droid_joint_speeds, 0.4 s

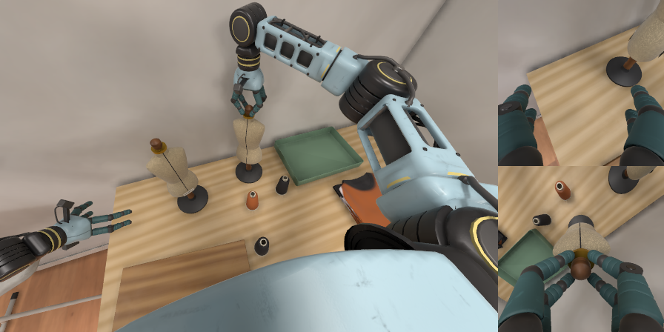R joints 93 29 -80 69 88 -101 -12, 572 -174 386, 0 -1 -100, 62 79 0, 17, tips 19 -16 131, 19 17 131, -19 17 131, -19 -16 131. L joints -25 104 -20 113 35 4 136, 451 361 187, 61 -36 -71, -50 -86 0, 112, tips 19 73 127, 19 -73 127, -19 -73 127, -19 73 127. Torso joints 801. Base. Head -19 55. Camera 122 -22 731, 54 -18 -82, -32 -95 0

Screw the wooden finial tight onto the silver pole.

[0.04, 0.00, -0.04, -0.01, 0.04, 0.02, -2.01, 0.86, 0.000, 0.000, 0.000, 0.000, 0.000, 0.000, 0.000, 0.000, 0.000, 0.000, 0.000, 0.000, 0.04, 0.02, -0.04, 0.01, 0.01, 0.00, 0.01, 0.00, 0.000, 0.000, 0.000, 0.000, 0.000, 0.000, 0.000, 0.000, 0.000, 0.000, 0.000, 0.000, -0.007, 0.000, 0.000, 0.000, 0.00, 0.00]
